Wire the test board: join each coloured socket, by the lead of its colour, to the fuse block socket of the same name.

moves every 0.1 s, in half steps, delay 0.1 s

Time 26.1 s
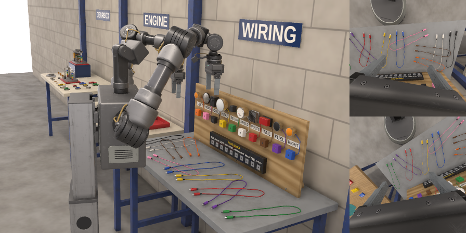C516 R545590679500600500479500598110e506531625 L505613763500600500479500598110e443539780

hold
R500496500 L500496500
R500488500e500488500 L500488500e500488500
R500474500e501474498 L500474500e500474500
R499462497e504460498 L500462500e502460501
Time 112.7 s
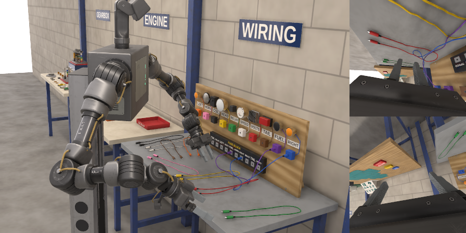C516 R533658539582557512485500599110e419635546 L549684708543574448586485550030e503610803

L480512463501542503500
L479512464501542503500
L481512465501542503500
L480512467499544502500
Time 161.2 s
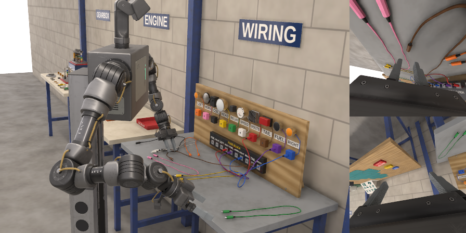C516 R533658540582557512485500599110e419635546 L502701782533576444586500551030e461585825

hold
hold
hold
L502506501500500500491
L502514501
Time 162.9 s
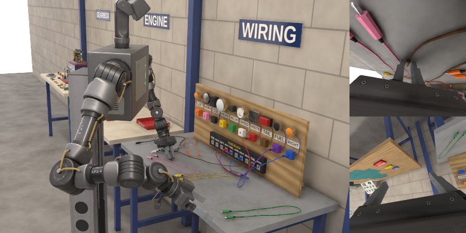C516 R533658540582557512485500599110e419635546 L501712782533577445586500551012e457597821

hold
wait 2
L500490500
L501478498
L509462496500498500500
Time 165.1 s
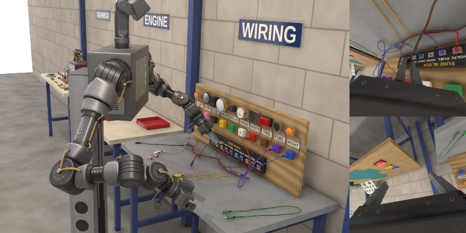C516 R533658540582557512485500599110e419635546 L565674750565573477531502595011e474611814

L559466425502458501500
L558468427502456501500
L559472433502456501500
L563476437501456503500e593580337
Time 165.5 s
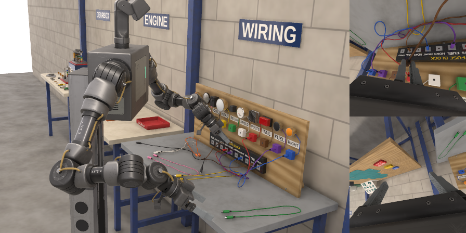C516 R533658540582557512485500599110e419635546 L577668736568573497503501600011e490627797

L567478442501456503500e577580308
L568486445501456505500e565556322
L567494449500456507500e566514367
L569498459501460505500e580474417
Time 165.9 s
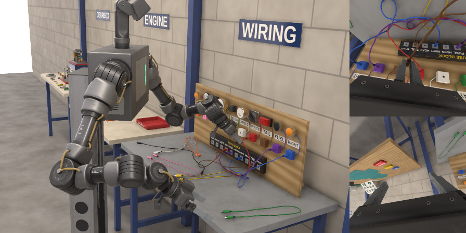C516 R533658539582557512485500599110e419635546 L590664724564575516474501597011e505640764

L573502471500466504500e585452451
L569506485498474503500
L563506496498482503500
L546508502
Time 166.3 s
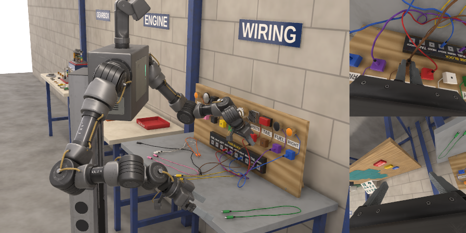C516 R533658539582557512485500599110e419635546 L604664718557576530453500588011e521633751

L532506505500498500500
L514504504
hold
hold
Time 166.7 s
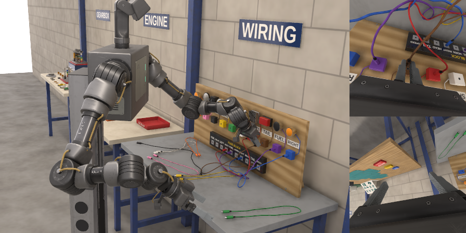C516 R533658539582557512485500599110e419635546 L610665719556577531452500588011e527627752

hold
L500500500
L501498503
L503496507499500502500
L506494513498498503500
L510494515497498505500
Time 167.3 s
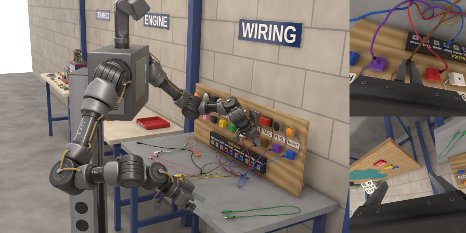C516 R533658539582557512485500599110e419635546 L610665720556577531452500588011e527627752

L513494517
L519496516
L520498514
L521498512
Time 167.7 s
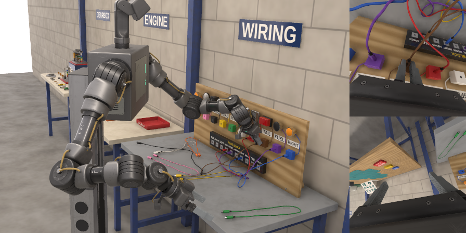C516 R533658539582557512485500599110e419635546 L612664722554578530451500587011e528626752

L521498512
L522498513
L521498512
hold
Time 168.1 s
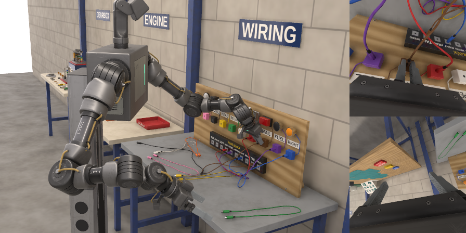C516 R532658539582556512485500599110e419635546 L614664724553579530451500587011e530623752

hold
hold
L507498504
L500500500
L498500499
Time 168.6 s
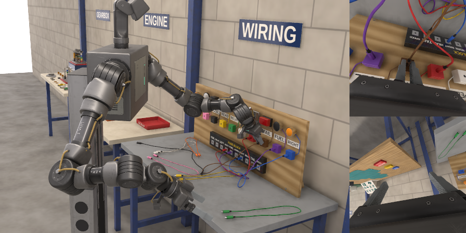C516 R532658539582556512485500599110e419635546 L614664724553579530451500587011e530624752

hold
hold
hold
hold
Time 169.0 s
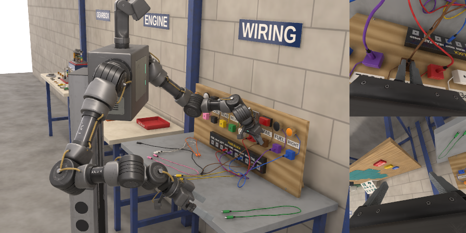C516 R533658539582557512485500599110e419635546 L614664724554578530451500587011e529624753

L498500499500500500519
hold
hold
hold
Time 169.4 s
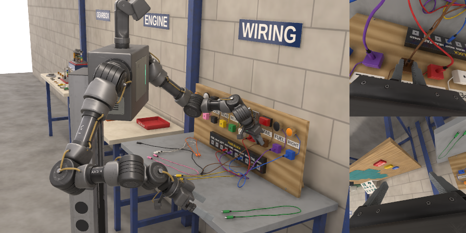C516 R533658540582557512485500599110e419635546 L614664723554578530451500587029e529624753

hold
hold
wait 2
L496496500
L492490498
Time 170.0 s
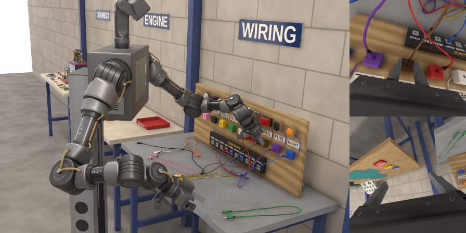C516 R533658540582557512485500599110e419635546 L614664723554578530451500587030e529624753

L483480490
L469468482
L453462477501506498500
L444462476502512497500e454554449
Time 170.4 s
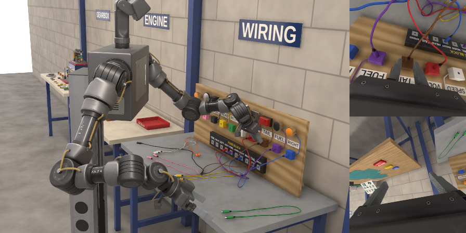C516 R533658540582557512485500599110e419635546 L610659721554578530452500587030e527628749

L442472484504520493500e446552470
L447484492506526490500e444544508
L447500499507534488500
L449508504505538487500
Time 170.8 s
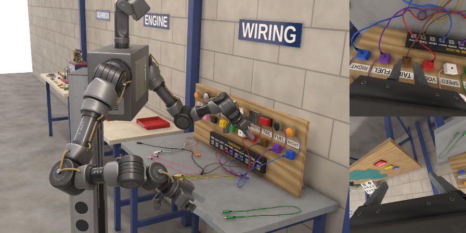C516 R533658539582557512485500599110e419635546 L599654718562575523465500594030e516638744

L448512509503538488500
L450514510502538489500
L448516509501538491500e494420678
L450520514500536493500e498384687
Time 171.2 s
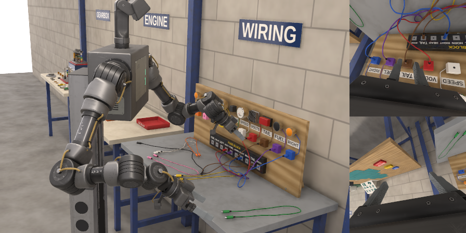C516 R533658539582557512485500599110e419635546 L589656719573568508490499600030e509639763

L450526521498534496500e484382663
L450530533498536496500e460400632
L449530539498540496500e440424608
L450532552499544495500e428436592
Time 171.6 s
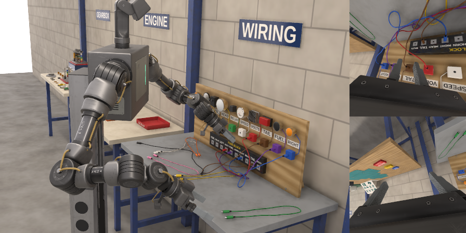C516 R533658540582557512485500599110e419635546 L579662723574566490514500599030e506618795

L455534559498544496500
L459538569499544497500
L462540575498542499500
L465544582500542500500
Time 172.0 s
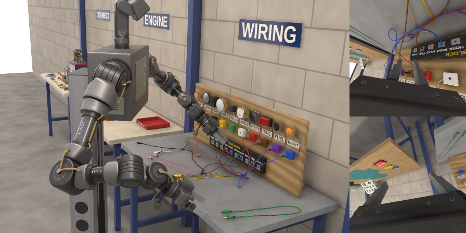C516 R533658540582557512485500599110e419635546 L570669735569564468542500591030e492606811

L467548590501542503500
L469548595502542504500
L468550600502542504500
L469550603504540505500
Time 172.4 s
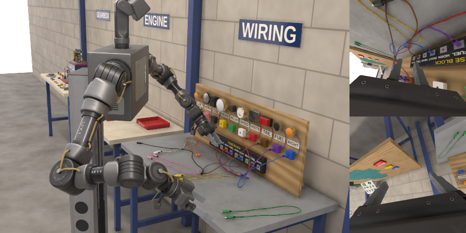C516 R533658539582557512485500599110e419635546 L563678753557566451566499575030e485595818

L468550604506538506500
L465548605506538506500
L461546605508536507500
L456546602508534507500
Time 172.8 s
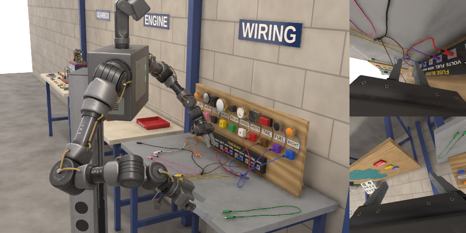C516 R533658540582557512485500599110e419635546 L557688774540569440583499555030e484592820

L451550601510534506500
L450550591509532505500
L454546580509526505500
L461538561507520504500
